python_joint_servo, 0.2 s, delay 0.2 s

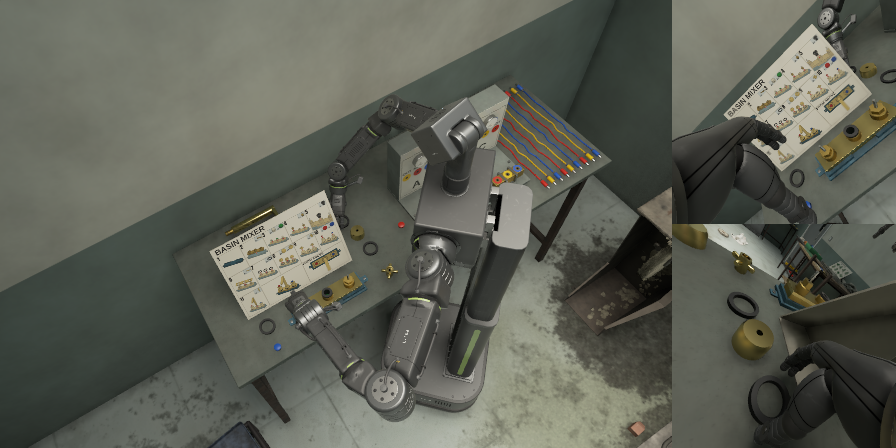R joints 59 43 -107 75 127 -38 -95, 434 -186 26, 0 0 -100, -11 99 0, 68, tips 13 -1 104, 20 78 105, 5 80 105, -8 34 55, -18 33 50. L joints 64 89 -81 128 83 -40 -7, 402 283 273, 1 0 -100, -72 70 -1, 79, tips 12 7 104, 20 -85 105, 6 -85 105, -8 -34 55, -18 -33 50. Torso joints 922. Base. Camera 57 791 1692, 20 -49 -85, -96 -26 -8
right.servo_j([1.036, 0.754, -1.862, 1.302, 2.218, -0.670, -1.659])
right.gripper.move(0.068)
right.move_thumb(0.013, -0.001, 0.104)
right.move_index(0.020, 0.078, 0.105)
right.move_middle(0.005, 0.080, 0.105)
right.move_ring(-0.008, 0.034, 0.055)
right.move_little(-0.018, 0.033, 0.050)
left.servo_j([1.123, 1.557, -1.420, 2.228, 1.448, -0.690, -0.120])
left.gripper.move(0.079)
left.move_thumb(0.012, 0.007, 0.104)
left.move_index(0.020, -0.085, 0.105)
left.move_middle(0.006, -0.085, 0.105)
left.move_ring(-0.008, -0.034, 0.055)
left.move_little(-0.018, -0.033, 0.050)
torso.move(0.922)
base.move(0.000, 0.000, 0.000)

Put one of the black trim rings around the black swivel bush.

right.servo_j([0.996, 0.728, -1.840, 1.246, 2.227, -0.674, -1.697])
right.gripper.move(0.051)
right.move_thumb(0.013, 0.008, 0.104)
right.move_index(0.020, 0.068, 0.105)
right.move_middle(0.005, 0.072, 0.105)
right.move_little(-0.018, 0.033, 0.049)
left.move_thumb(0.012, 0.006, 0.104)
left.move_index(0.020, -0.084, 0.105)
left.move_middle(0.006, -0.084, 0.105)
left.move_little(-0.017, -0.032, 0.050)
